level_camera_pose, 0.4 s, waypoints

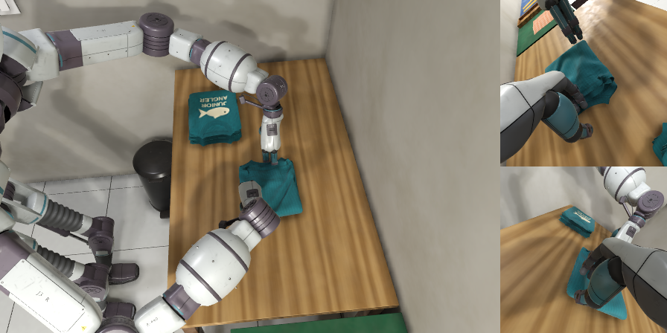R -38 1107 627, -2 99 15, -7 -15 99, 38, tips 22 29 153, 30 87 154, 6 87 155. L 28 1137 880, -2 97 25, -10 -25 96, 38, tips 21 -29 153, 30 -87 154, 6 -87 154. Base. Camera 1181, -2 81 58, 100 3 0
R491777407498599515493485599038t500500500i500500500m500500500 L507784470498597525490475596038t500500500i500500500m500500500 B500500500

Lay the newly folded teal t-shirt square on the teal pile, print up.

R491777407498599515493485599037m501500500 L509779471498598520490479597038t500501500m500500499
